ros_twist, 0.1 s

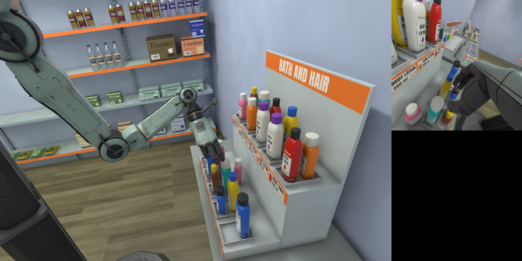R 486 -295 234, 19 -18 -96, -65 -76 1, 45, tips 20 24 148, 31 88 150, 8 88 150, -13 48 80. Base. Camera -33 -722 748, 60 62 -50, 66 -74 -12

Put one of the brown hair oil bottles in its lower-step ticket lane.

twist: {linear: {x: 0.009, y: 0.097, z: -0.139}, angular: {x: 0.00, y: 0.00, z: 0.00}}
gripper: {position: 0.045}
thumb: {thumb_x: 0.000, thumb_y: 0.000, thumb_z: 0.000}
index: {index_x: 0.000, index_y: 0.000, index_z: 0.000}
middle: {middle_x: 0.000, middle_y: 0.000, middle_z: 0.000}
ring: {ring_x: 0.000, ring_y: 0.000, ring_z: 0.000}
cmd_vel: {linear: {x: 0.000, y: 0.000}, angular: {z: 0.00}}
